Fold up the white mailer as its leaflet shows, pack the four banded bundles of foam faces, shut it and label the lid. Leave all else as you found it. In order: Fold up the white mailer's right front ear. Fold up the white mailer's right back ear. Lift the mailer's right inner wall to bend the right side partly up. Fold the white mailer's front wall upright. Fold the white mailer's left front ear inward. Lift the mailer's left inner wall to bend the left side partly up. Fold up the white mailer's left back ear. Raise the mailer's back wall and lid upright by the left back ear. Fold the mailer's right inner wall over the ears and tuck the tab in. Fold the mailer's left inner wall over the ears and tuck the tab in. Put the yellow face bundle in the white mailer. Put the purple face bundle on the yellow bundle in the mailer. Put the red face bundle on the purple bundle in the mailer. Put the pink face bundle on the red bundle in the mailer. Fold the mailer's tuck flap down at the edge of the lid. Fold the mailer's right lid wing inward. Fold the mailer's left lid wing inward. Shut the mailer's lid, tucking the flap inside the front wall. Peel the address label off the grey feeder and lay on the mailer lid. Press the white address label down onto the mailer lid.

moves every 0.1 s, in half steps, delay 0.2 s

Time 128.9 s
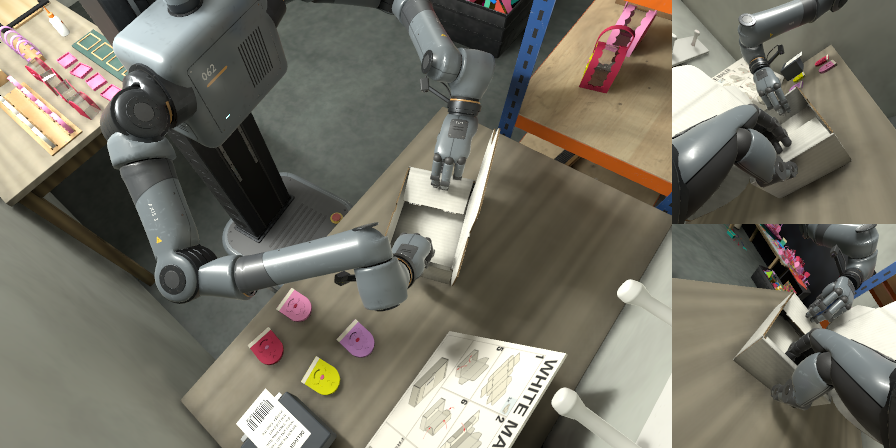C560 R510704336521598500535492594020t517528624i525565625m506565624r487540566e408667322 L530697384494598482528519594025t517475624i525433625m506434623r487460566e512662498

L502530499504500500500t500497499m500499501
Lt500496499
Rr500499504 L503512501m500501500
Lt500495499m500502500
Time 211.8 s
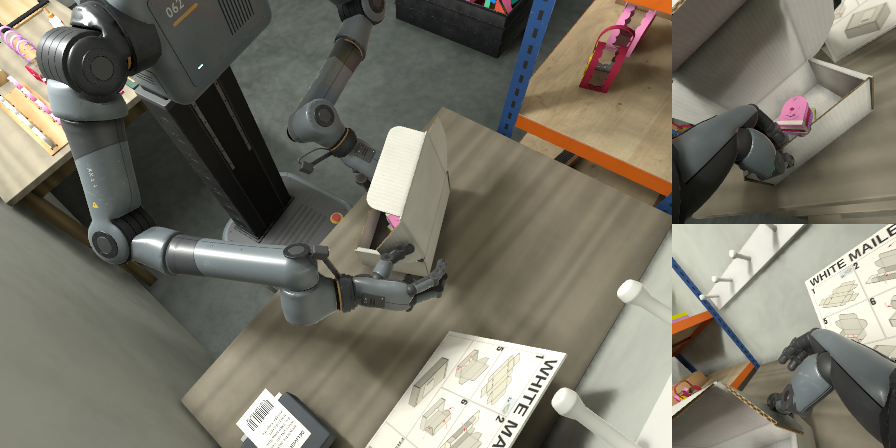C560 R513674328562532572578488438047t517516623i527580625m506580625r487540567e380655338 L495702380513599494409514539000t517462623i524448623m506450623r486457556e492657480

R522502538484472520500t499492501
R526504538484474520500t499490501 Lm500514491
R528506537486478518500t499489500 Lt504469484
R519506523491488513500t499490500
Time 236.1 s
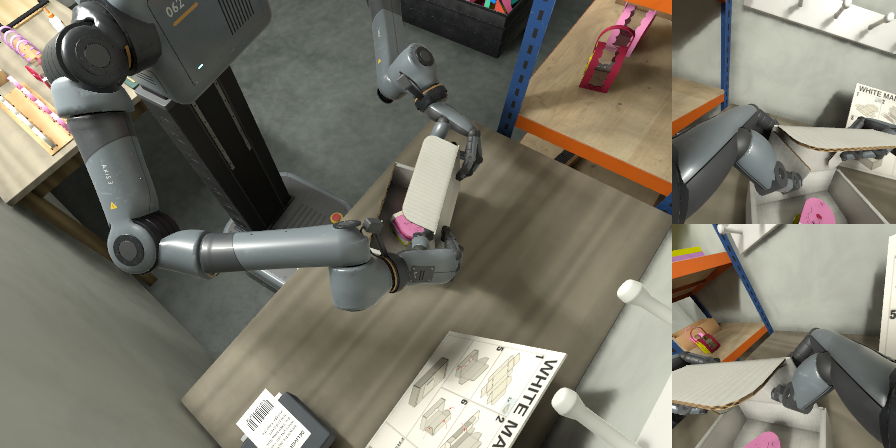C560 R525676339530554578593501463003t516526623i523544622m506546624r486543556e399644328 L532676373482561423404508528036t517489623i525437625m506436625r487460566e498644504

Lt503471493i499515495m500513494
Lt502479494i498518494m500516494r500500497
Li499516495r500500497
Lt502485495i499517494m500513496
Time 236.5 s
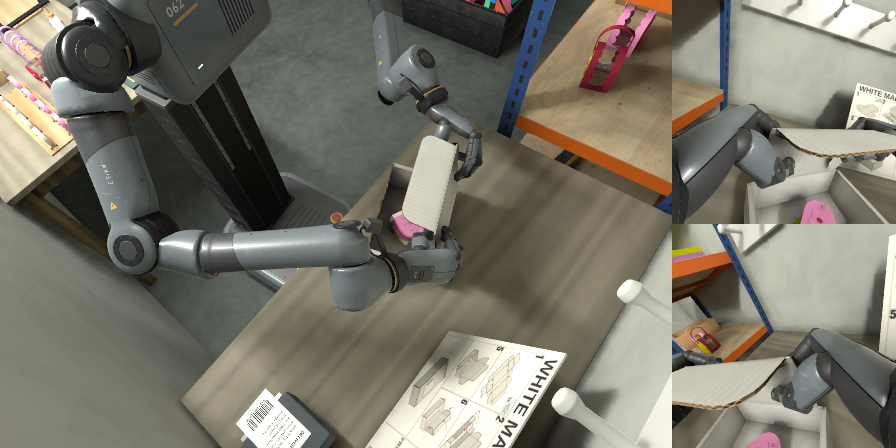C560 R525676339530554578593501463003t515525623i523543622m506546624r486543556e399644328 L532677372482561423404507528003t517464620i524445622m506444621r487460564e498644502

Lt502482493i499518493m500513495r500500497
Lt502480493i498518493m500514495
R500518500 Lm500513494r500499497
Lt502479492
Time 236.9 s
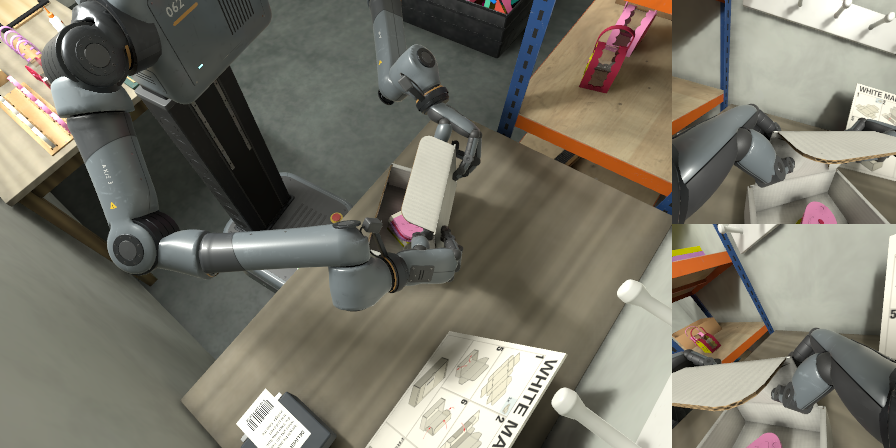C560 R524676340530554578593501464003t515525623i523543622m506546624r486543556e399644328 L532676372482561423404508528002t517467621i524448623m506447622r487460561e498644503

hold
R498516501 L496504498t503477491r500499499
R492512503 L492504498
R488510503 L487504501
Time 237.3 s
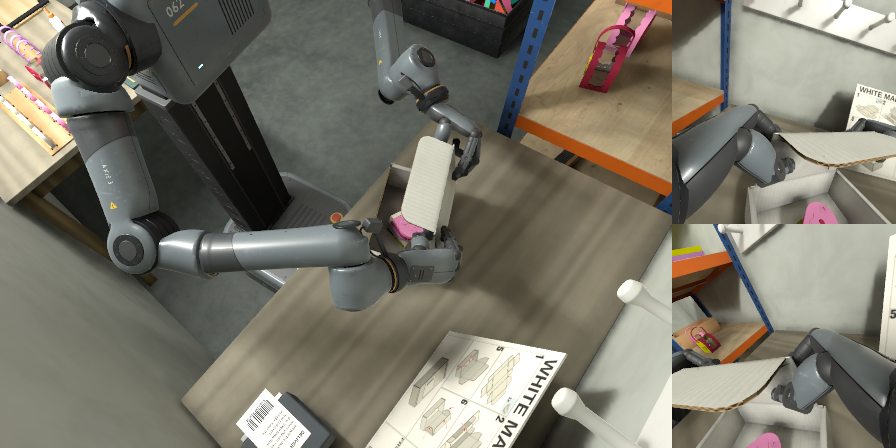C560 R524676340530554578593501464003t515525623i523543622m506546624r486543556e399644328 L532676372482561423404508528002t517468622i524450624m506449623r487459558e498644503

R484506505 L482504502r500499499
R484506505 L482504502
R486508504t505531489i499486492m500487492 L483506503
Le500496504
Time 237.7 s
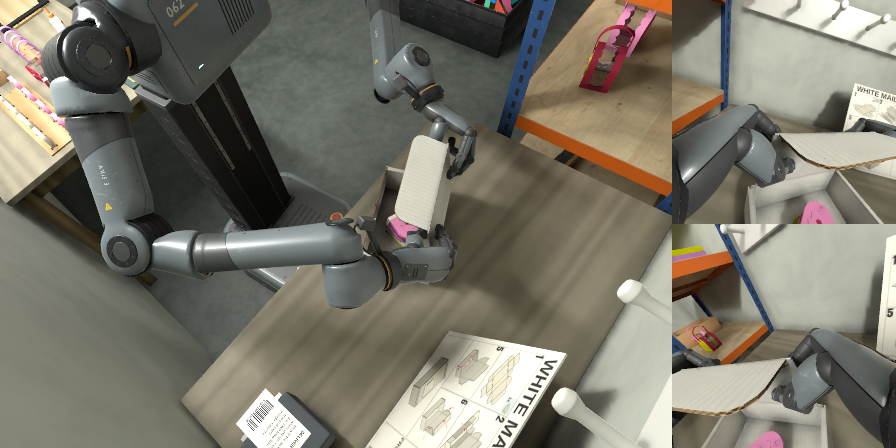C560 R522675340530555578593501464003t515526623i523543622m506546624r486543556e396644327 L530676373482561423404508528002t517468622i524450624m506449623r486458557e497644504

hold
R502508499 L499506498
hold
Rt505529491i499488493m500488493 Lt502480493i499514493m500510494
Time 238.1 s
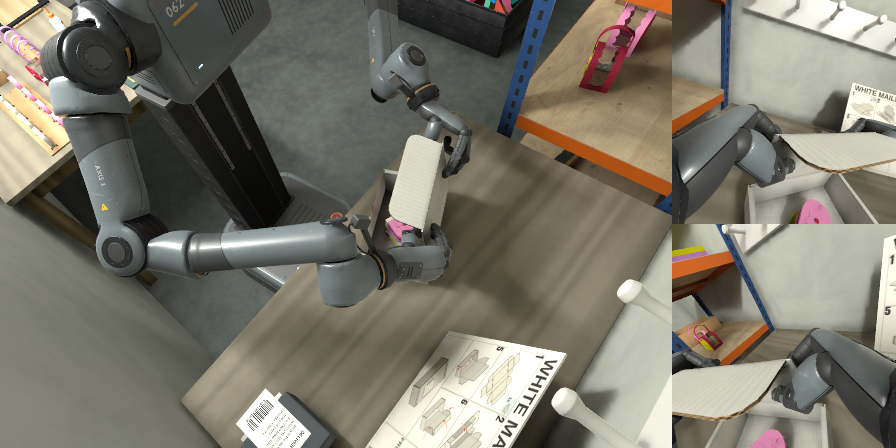C560 R520675341530555578593501464003t515525623i523543622m506546624r486543556e394644327 L528676373482561423404508528002t517468622i524450624m506449623r486457556e497644505

R502504499t502513497i500494497m500495497 L499502498t501490497i500506497m500505497
R502500499t500499500i500501500m500501500 L499498498t500501500i500499500m500499500
R502498499
Rt500499500i500502500m500502500 L501498497t500501500i500498500m500498500
Rt500499500i500502500m500502500 Lt500501500i500498500m500498500
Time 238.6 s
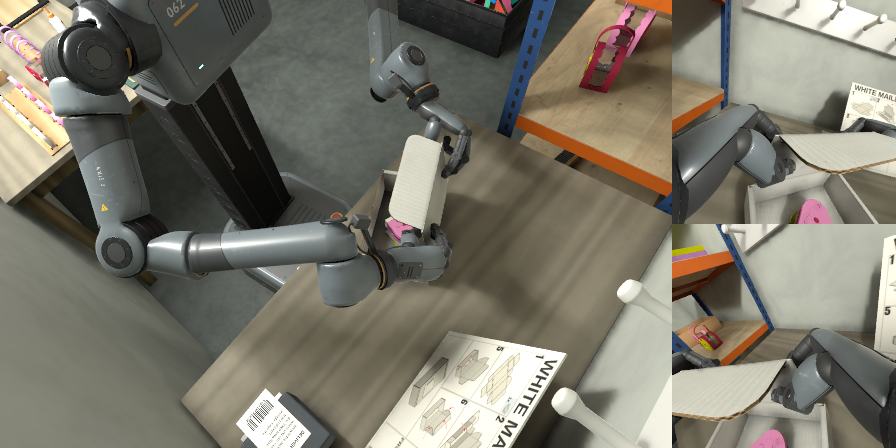C560 R520675341530555578593502464006t514523623i523544622m506547624r486543556e394644327 L528676373482561423404507529005t516470622i524449624m506448623r486457556e497644505

Rt501497500i500505501m500504500 L500498500t500503500i500496500m500496500
Rt502494500i502518501m500516500r500498504 Lt501509500i501485500m500485500r500502504
R500500500t503490500i503527503m500525499r500499505 Lt501516500i502478499m500478500r500501505
R496500482t503485499i502526501m500525499r500499505 L504500518t502522500i503472498m500478501r500501505
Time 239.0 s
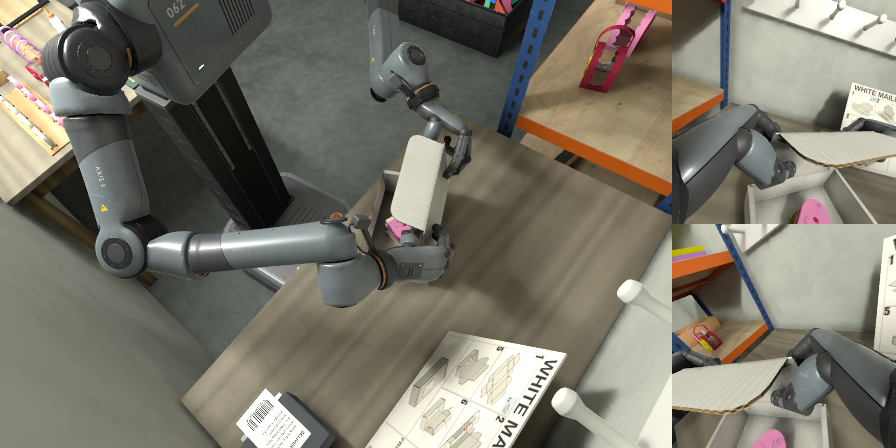C560 R520675341530555578593502463013t514520623i524548623m506551624r486543556e394644327 L528675373482562423404507529012t516473622i524445624m506444623r486457557e497643505

R486500455t503480499i502521501m500521500r500499506 L513500544t501521500i502482500r500501506
R479492428t501481499i502518500m500517501r500499505 L520494570t500509500i501493501r500501505
R472482411498498501500t500485500i502518500m500517501r500499504 L525488586t499498501i500501502r500501504
R480462416494496509500t499490500i502516500m500516500r500500502 L536498572510502501500t499492501i500503501
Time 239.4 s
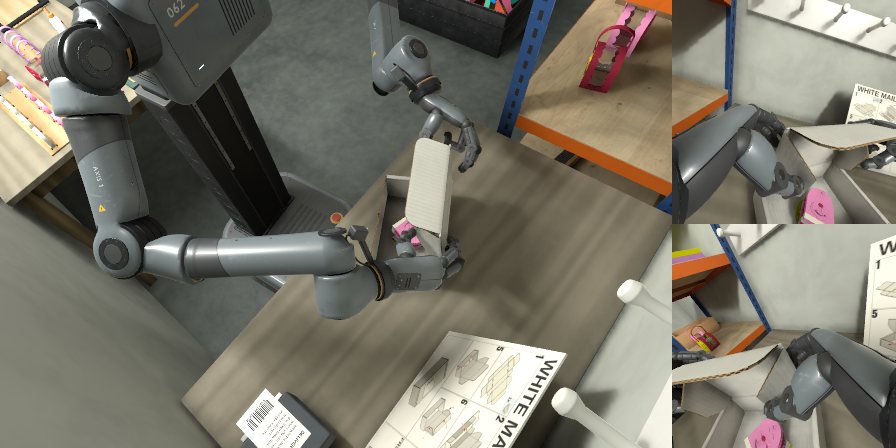C560 R519675336530555578593502463054t518506623i526576625m506577624r487541562e394644326 L529675377482562423404507528057t517494623i527418623m506421624r487459562e496642509

R494442433488492519500t499496500i501511500 L549514545522502501500t500492500
R510432463484488527500t500500501 L556530507531502500500t500493500e567428475
R518434491481488531500t500503501 L556544479536502501500t500496500e573444443
R525438525483488529500t500504501 L553548464538502500500
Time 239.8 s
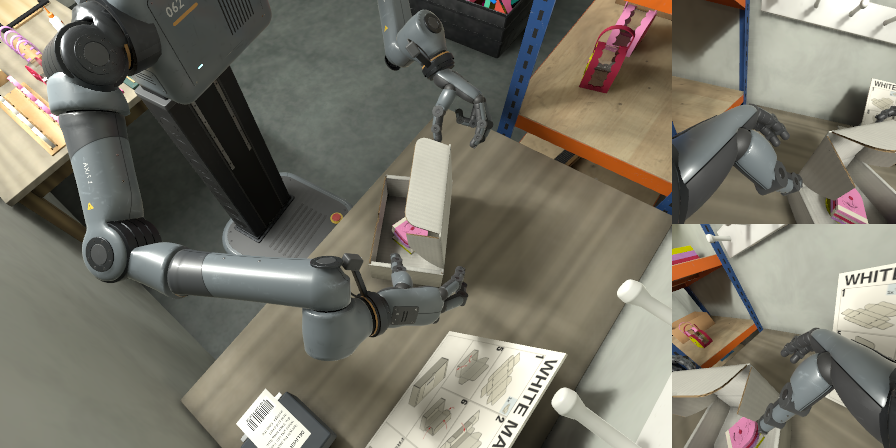C560 R515665318521561576594508467091t517490623i528597625m506598624r487540566e396636321 L538676393481569430405504530053t517489623i527420625m506420624r487460566e498629519

R531448556485490526500 L546548457538502500500
R532468584489492521500t500503500 L536552449537504503500
R529490600494496513500e530488502 L524560440536508508500
R523502594497498507500e520500506 L503564430530510514500
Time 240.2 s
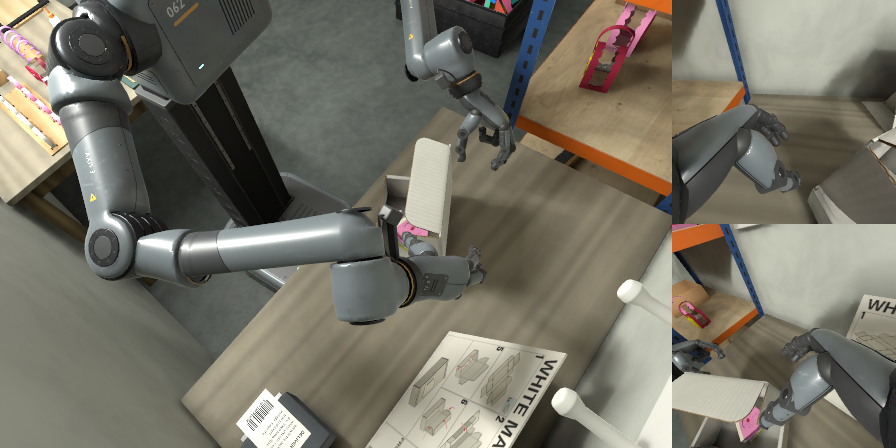C560 R520654325502572569593524473088t517494624i528598625m506598624r487540566e406625317 L549687385480585451405495531050t517487624i527420625m506420624r487460566e512621504

R517502572499500503500 L484562422522510519500
R511502552501500502500 L475554430514510519500
R506502536 L476544447510508515500
R504500521 L482532464507506512500
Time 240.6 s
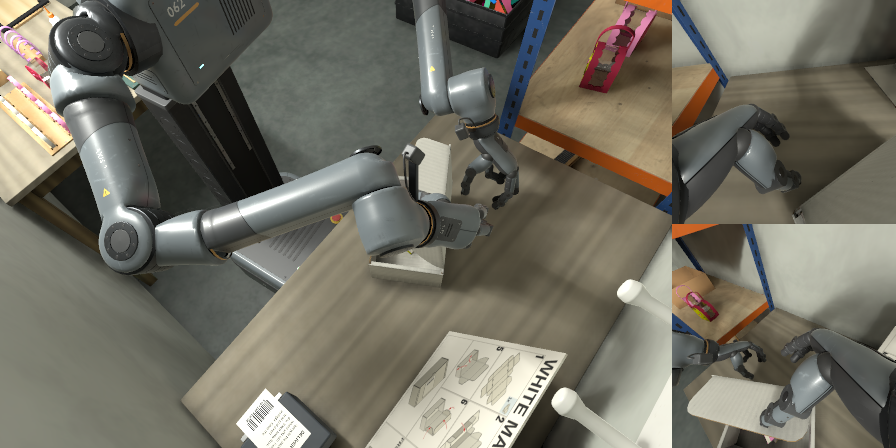C560 R524654343497574568592528473087t517495623i528598625m506598624r487540566e412624318 L549700371466589470410477536050t517487624i527420625m506420624r487460566e519622480

L490520476505504508500
R501500502 L494510487
hold
hold
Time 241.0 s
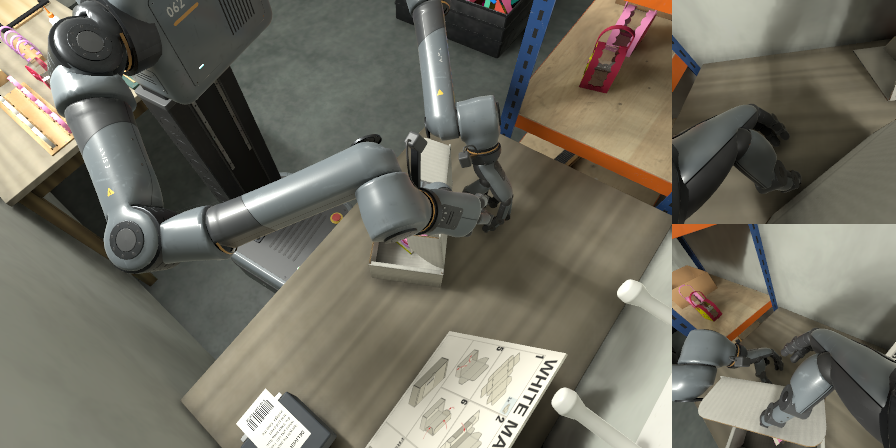C560 R525654347497574568592528473087t517495623i528598625m506598624r487540566e413625319 L546706364458587476413468539050t517487624i527420625m506420624r487460566e518624466

hold
hold
hold
L498498501
hold
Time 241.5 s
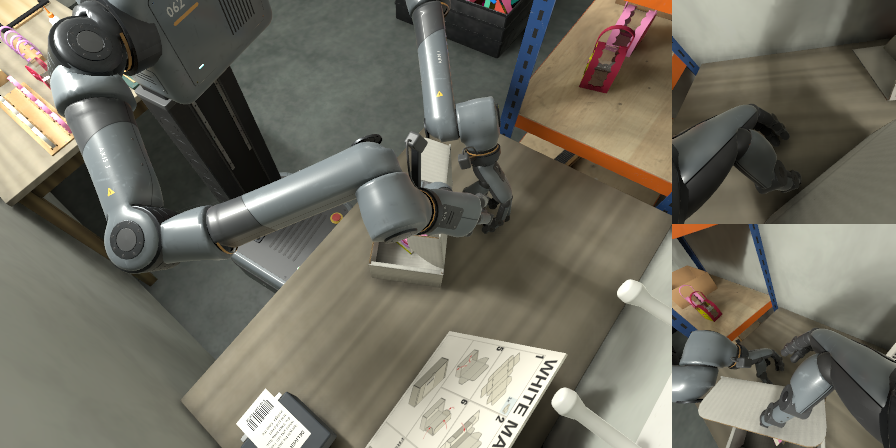C560 R525654347497574568592528473087t517495623i528598625m506598624r487540566e413625319 L545706364457587476413468538050t517487624i527420625m506420624r487460566e517624466

hold
L500498500
hold
R500500500499498503500
R506504510498494508500 L498500501500498500500
R515510524498490515500 L498500504500496500500
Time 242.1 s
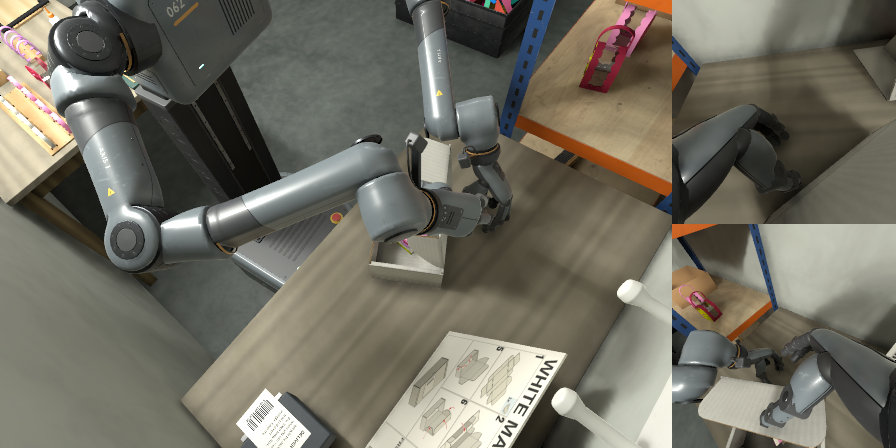C560 R525654347497573568592528473087t517495623i528598625m506598624r487540566e413625319 L545706364458587476413468538050t517487624i527420625m506420624r487460566e518624466

R519520533498486523500 L496500505500494500500
R515526535498484530500 L496500505500494500500
R502536525493486535500 L496500505500494500500
R490542514492488536500 L498500504500494500500
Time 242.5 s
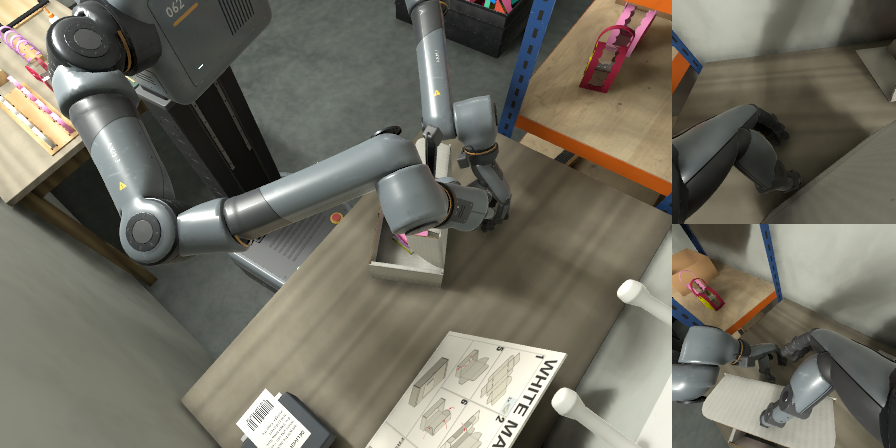C560 R527656350487573567591536478087t517495623i528598625m506598624r487540566e421623322 L545706364458587475412468537050t517487624i527420625m506420624r487460566e518624467

R487548506492490536500 L495500503500494500500
R490550504493490535500t499500500 L495500503500494500500e503494505
R492550505493490530500 Le504494502
R493546507490490522500t499503501
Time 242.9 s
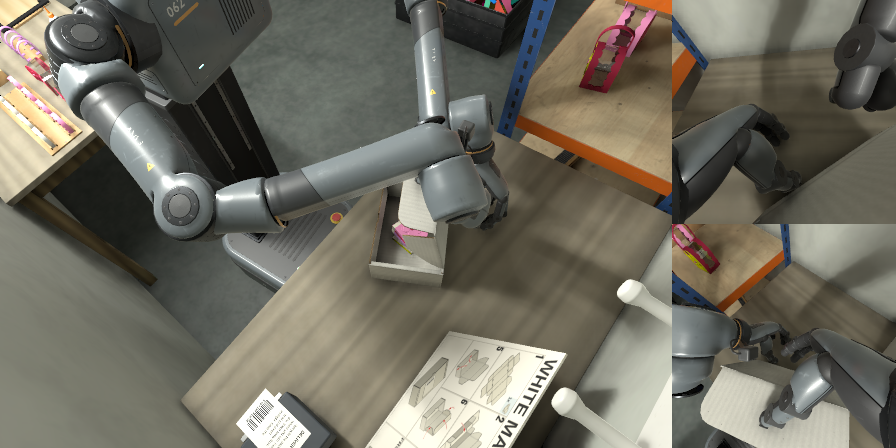C560 R525665354460569560579560485088t518494623i528598625m506598624r487540566e434619328 L544706365459587473411469532050t517487624i527420625m506420624r487460566e517625469

R486532509488490500500t499505501
R478516514485492476500
R472510515482492467500t500508502
R471510518479490466500t500509502e432516455
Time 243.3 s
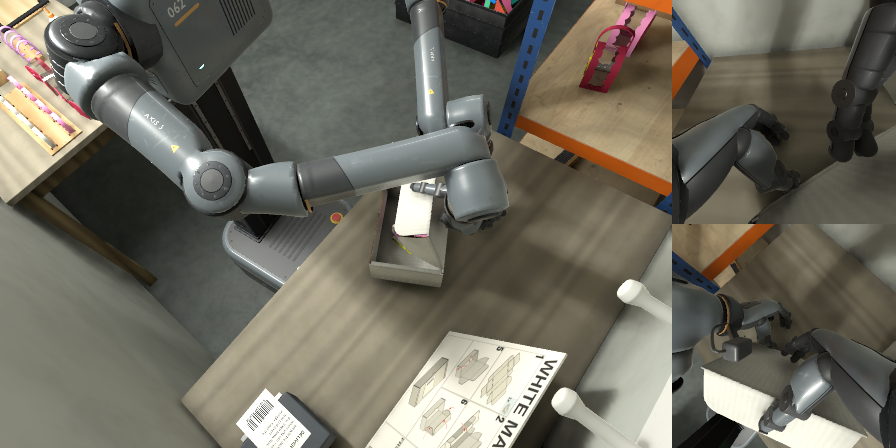C560 R523674356445565553570570486092t517490622i528598625m506598624r487540566e441619334 L544706365460587472410468531050t517486624i527420625m506420624r487460566e518624469

R477512519478490469500t500510502e439508463
R479514520476490470500t501510502e445512473
R479516520476492470500t501509502e449516480
R477516519476492470500 L501500502
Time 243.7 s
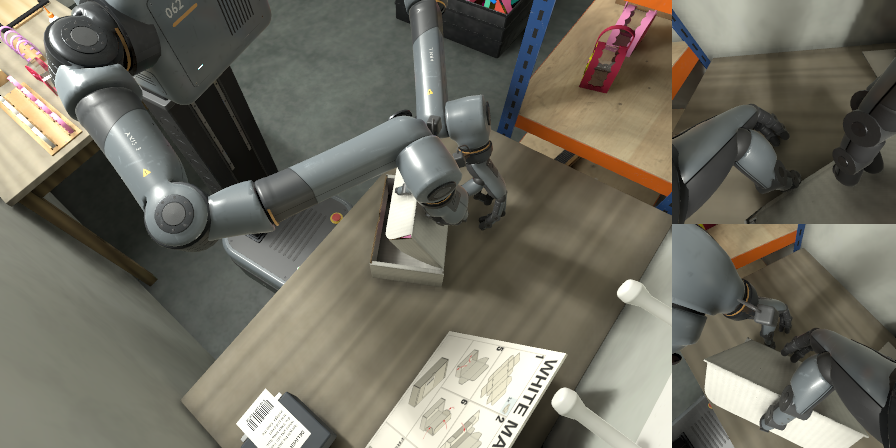C560 R517676358459583538585549483089t516493623i528598625m506598624r487540566e427622325 L543706365460587472410469531050t517486624i527420625m506420624r487460566e518624469

R480514517480494475500
R485512514483496480500r500500501 L500498500
R490508511489498486500t501504501 L499500498
R494506509494498490500t502503501
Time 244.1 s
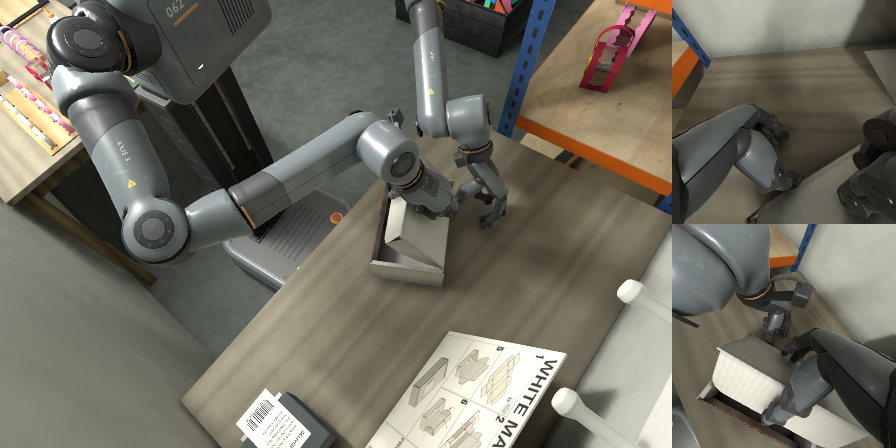C560 R514679361475595521594528481085t516497624i528598625m506598624r487540566e418625321 L544706365460587472410468531050t517486624i527420625m506420624r487460566e518624469

hold
R498502504500500496500t502502500
L500500500t501501500
Lt501502500
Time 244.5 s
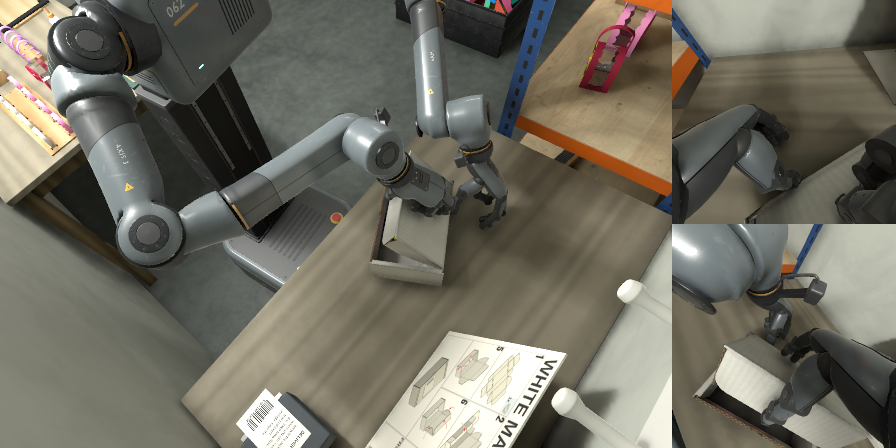C560 R513681362482597514596521481085t516497624i528598625m506598624r487540567e415627321 L544706365460587472410468531050t517486624i527420625m506420624r487460566e518624469

Rt501502500
Rt501502501r500499500
R501500502498500501500
R501502506494500509500
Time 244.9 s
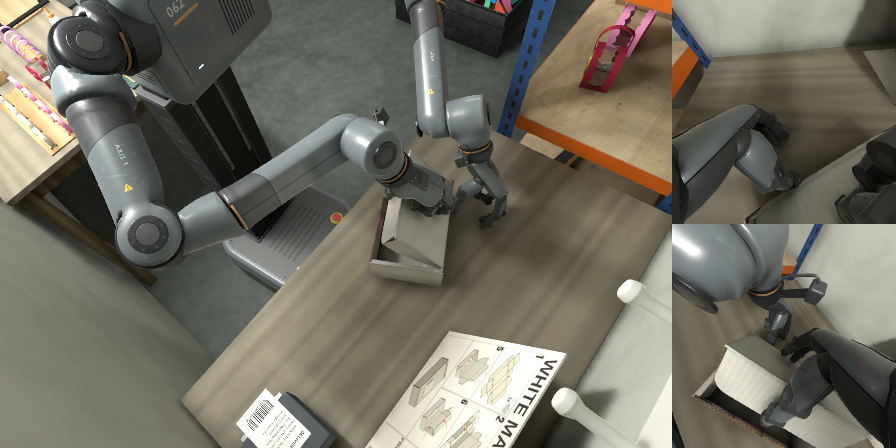C560 R513681362483597514596520481086t517496624i528598625m506598624r487540567e415627321 L544706365460587472410468531050t517486624i527420625m506420624r487460566e518624469

R500508512488500510500 Lt500501500
R495516515485500498500
R487524513485500483500
R480530510489500471500r500501500
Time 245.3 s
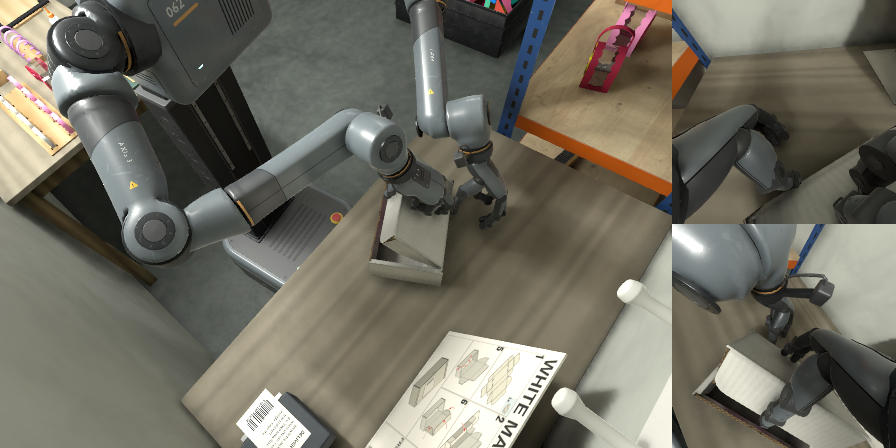C560 R513681363478597510595523481087t517494624i528598625m506599624r487540567e418626322 L544706365460587472410468531050t517487624i527420625m506420624r487460566e518624469

R481534507491500468500i500499500
R484530505495500473500t502505501 Lt500502500
R490526504496500482500m500499501
R496522505497498488500i500498500
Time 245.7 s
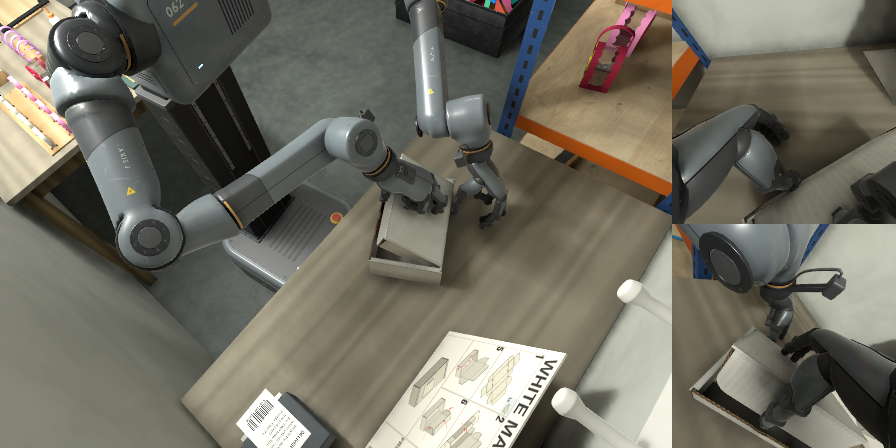C560 R510686364496600501598504479089t516494624i528599625m506599624r487540567e410632322 L544706365460587472410468531049t517486623i527420625m506420624r487460566e518624469

R496516505497498492500 Lt500503500
R498512504501500497500i500498500
R499510503t501505500m500497500
Lt501503500
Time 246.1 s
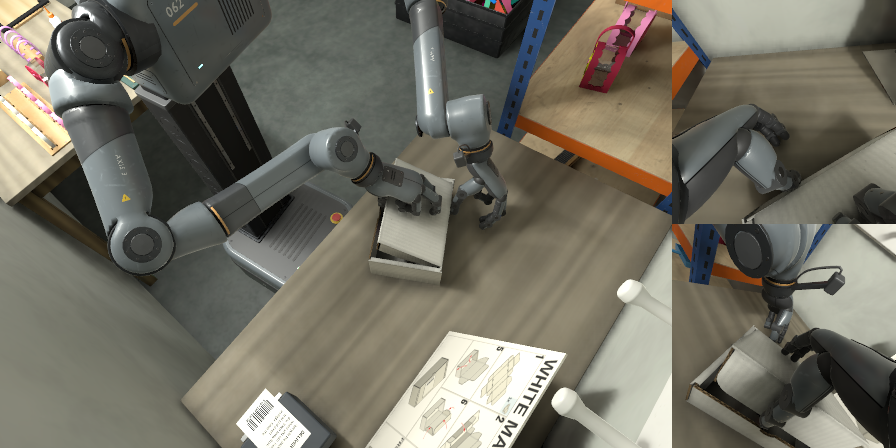C560 R509689365509600498598491480089t517494624i528599624m506600625r487540567e404636322 L544706365460587472410468531050t516486623i527420625m506420624r487460566e518624469

Ri500497501
Rm500497501
Rm500497501
R498508501
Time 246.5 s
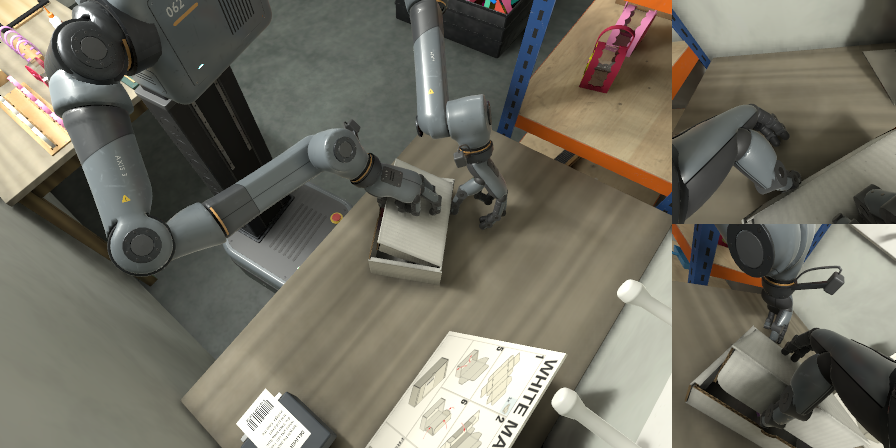C560 R509689365510599498597490479088t517495623i528599624m506600624r487540567e404636322 L544706365460587472410468531050t517486623i527420625m506420624r487460566e518624469

R498512501503500508500t501505502m500496501
R498514501502500511500
R498516501502500511500i500497501
R498518501502500511500t501505501
hold
Rm500495501
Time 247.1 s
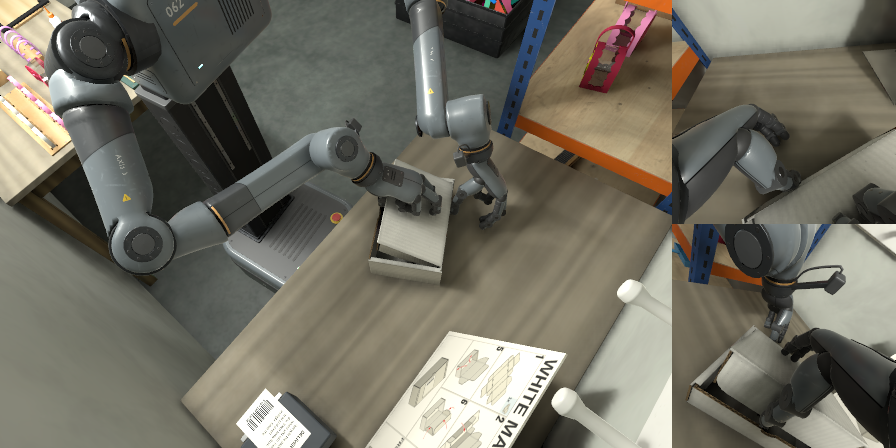C560 R509689365508600498597492479088t517494624i528599625m506600624r487540567e405636322 L544706365460587472410469531050t517486623i527420625m506420624r487460566e518624469

Rt501506501
Ri500496501m500494501 Lt501504501
R498518501503500505500
R497520499501500502500e499500498 Lt501504500
R496520500500500500500
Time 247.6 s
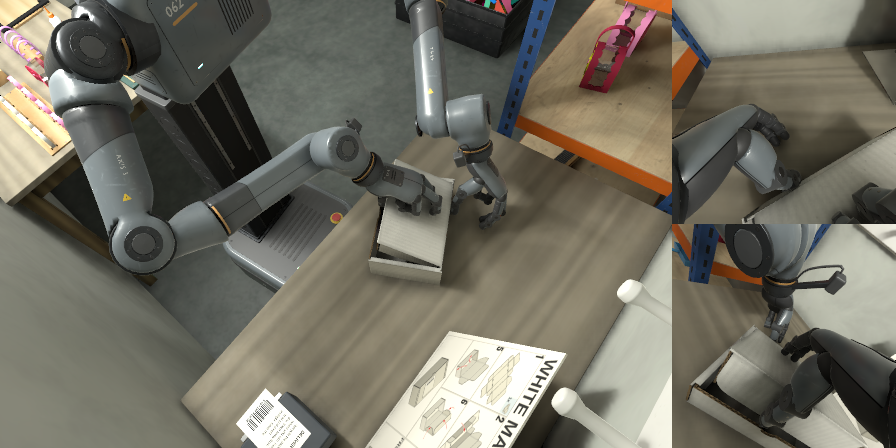C560 R509689365508600498598492479088t517495624i528599625m506600624r487540567e405636322 L544706365460587472410468531050t517486624i527420625m506420624r487460566e518624469

R496518500499500498500m500494501 Lt500504500
R496516500502500499500 Lt500504500
hold
Ri500496500
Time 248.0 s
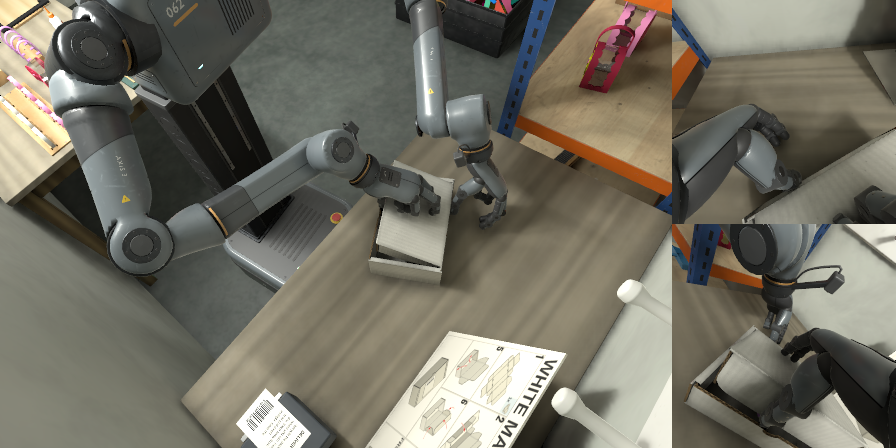C560 R509690365513599497597487479087t517495624i528598625m506599624r487540567e403636322 L544706365460587472410468531050t517487624i527420625m506420624r487460566e518624469

Rt500505501
Ri500497500
R498512501t500499500i500500501m500500501
R495512503502502511500t500495500i500503501m500504502 Lt500503499
R493512504503502512500t500495499i500503501m500505502
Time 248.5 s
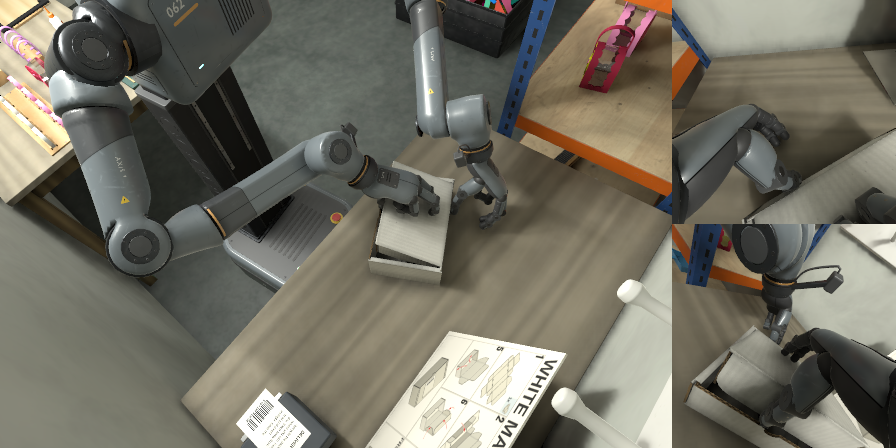C560 R509690365514599497597486479087t517495624i528598624m506599624r487540567e402637323 L544706365460587472410468531051t517487624i527420625m506420624r487460566e518624469

R494512501504502514500t500496499i500504499m500504501
R493510500504500514500t500497499i500504498m500502500
R491510501504500514500
R491508501504500514500t500499500i500505498m500501500
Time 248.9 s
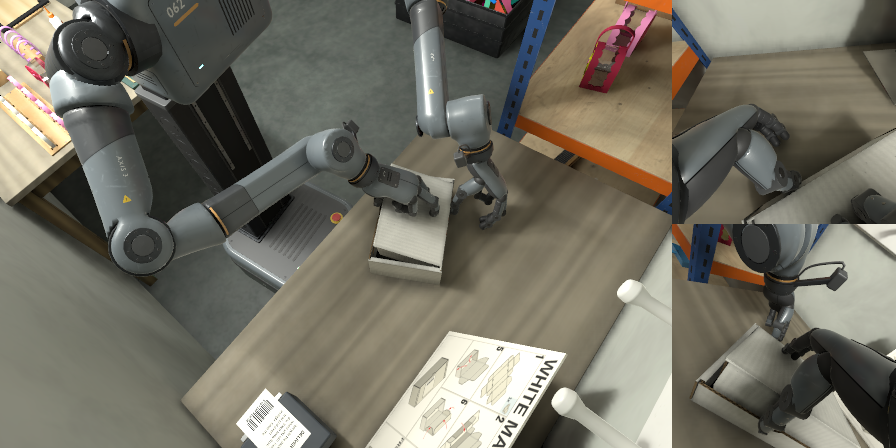C560 R508690366509600498597491478096t517489622i529603625m506606626r487540567e403637323 L544706365460587472410468531050t517487623i527420625m506420624r487460566e518624469

R494506501502500515500
R497504499502500515500m500498500
R497506499504500514500i500504498 Lt500502501
R497508499504500514500m500496500
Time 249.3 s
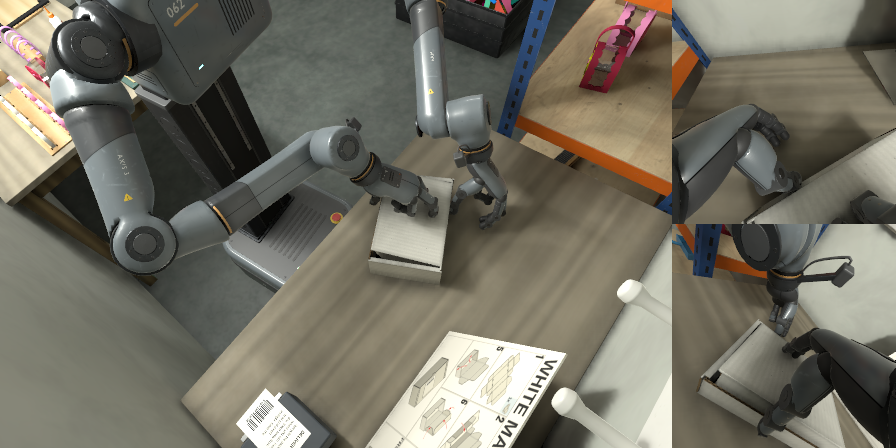C560 R507691366502600499597498478096t517487622i529605624m506610625r487540567e405635322 L544706365460587472410468531051t517487623i527420625m506420624r487460566e518624469

R497510499504500514500m500495501
R497512499503500512500i500502499
R496514500504500510500m500494502 Lt499500500
R496512500503500508500i500502499m500493502
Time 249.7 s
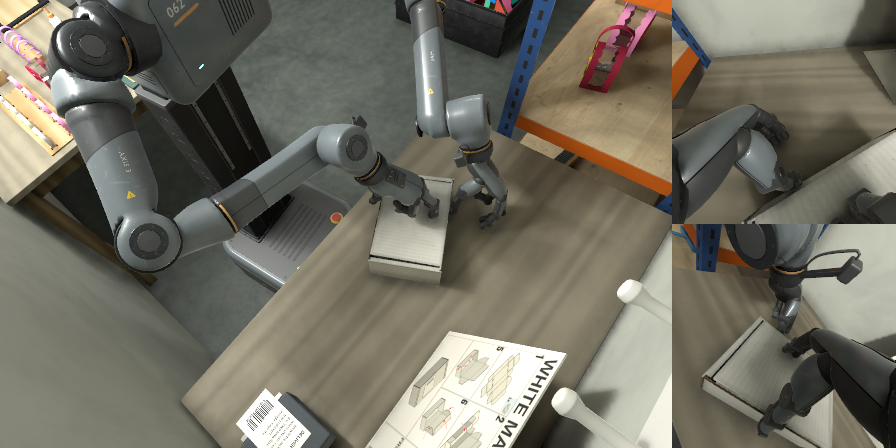C560 R507691366493600501597507478096t517487622i529605624m506610624r487540567e408634322 L544706365460587472410468531052t517488624i527420625m506420624r487460566e518624469

Lt500499500
Rm500492502
Rm500491503
Rm500491503 Lt500499500
R493516500m500490503
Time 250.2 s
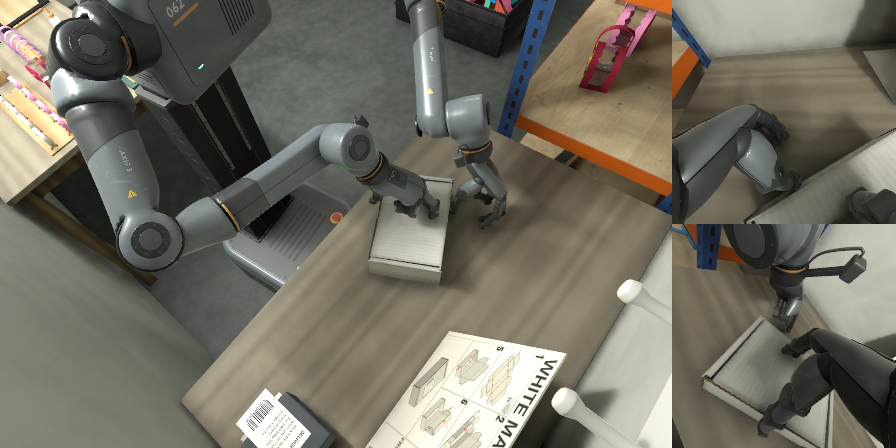C560 R507691366492600501597508478096t517487622i529602625m506610624r487540567e409633322 L544706365460587472410468531051t517488624i527420625m506420624r487460566e518624469

R493518500
R493520500m500490502
Rm500489502
Rm500489502
hold
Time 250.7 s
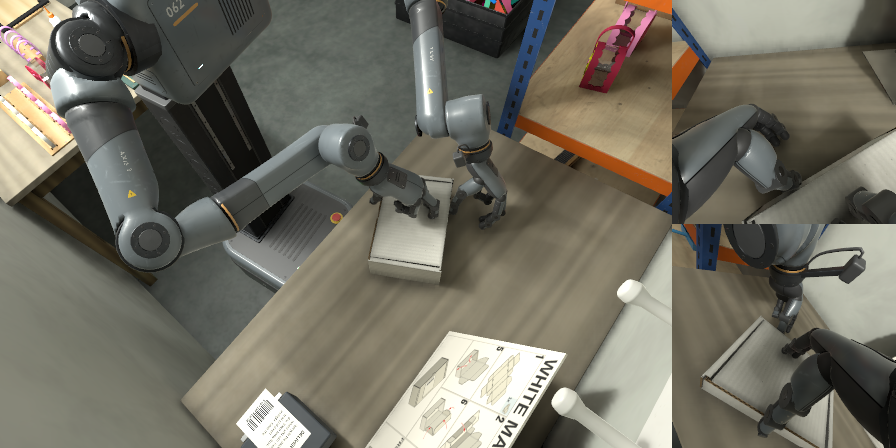C560 R507691366493600501597507478096t517487622i529602625m506609624r487540567e409634322 L543706365460587472410469531051t517487624i527420625m506420624r487460566e518624469

Rm500488503
R493514500e504492500 L502496499
R493500500e504478500 L502482499e500482500
R493480500m500487503e504464500 L502464499e500466500
R496460500m500491501e504456500 L500452500e501456502
R498448501m500504499e503452498 L498448501e501454502
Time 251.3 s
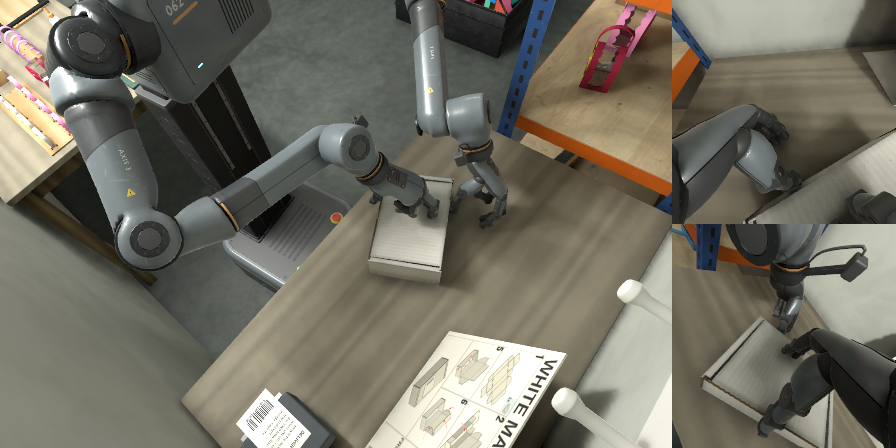C560 R506691366492600501597508478096t517487622i529602625m506605625r487540567e409632322 L544704365460587472410468531051t517487624i527420625m506420624r487460566e518623469

R498450501m500509498e502454499 L498452501e501456502
R500456500m500509498e500458500 L500458500e500458500
R502464499e501460502 L500466500e499462498
R500478500e499468503 L500478500e497468495
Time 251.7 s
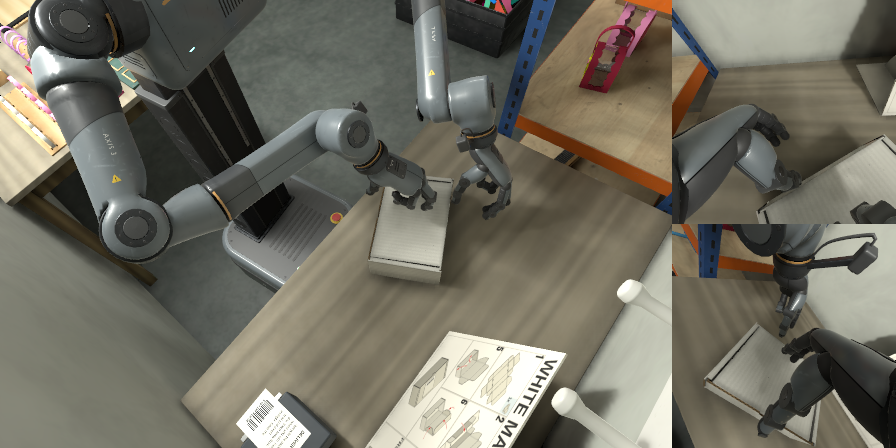C560 R506681366490599502597511478096t517487622i529602625m506601626r487540567e410622322 L544694365460587472410469531051t517487624i527420625m506420624r487460566e518613469

Rm500501500
hold
hold
hold
